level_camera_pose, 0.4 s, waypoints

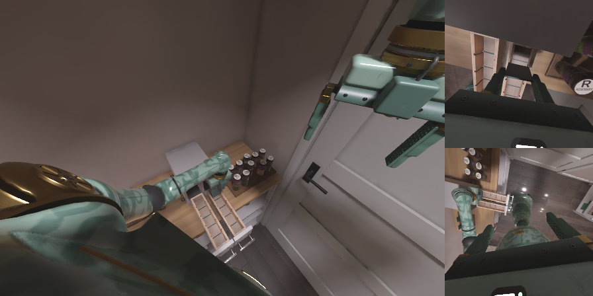R 210 169 180, 0 100 0, 85 0 -52, 110. L -24 671 384, -9 100 -5, 84 10 53, 55. Base. Head 32 45. Camera 1661, 0 70 71, 100 0 0
R553542295500600500585500448110 L494668346491600495584510553055 B500500500 E500500

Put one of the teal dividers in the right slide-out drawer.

R552542295 L493669345500600501585500553047
